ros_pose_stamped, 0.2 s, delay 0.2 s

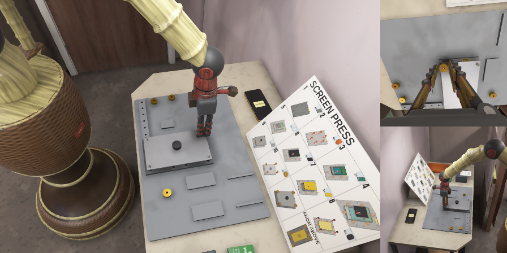R 648 60 64, 0 0 -100, 39 -92 0, 32. Base. Camera 716 -440 779, -12 56 -82, 97 24 2
pose: {position: {x: 0.6484, y: 0.0597, z: 0.0637}, orientation: {x: -0.980, y: -0.201, z: -0.001, w: 0.000}}
gripper: {position: 0.0317}
base: {forward: 0.0000, left: 0.0000, turn_left: 0.000}

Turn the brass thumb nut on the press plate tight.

pose: {position: {x: 0.6490, y: 0.0595, z: 0.0635}, orientation: {x: -0.921, y: -0.389, z: 0.000, w: 0.000}}
base: {forward: 0.0001, left: 0.0000, turn_left: 0.000}
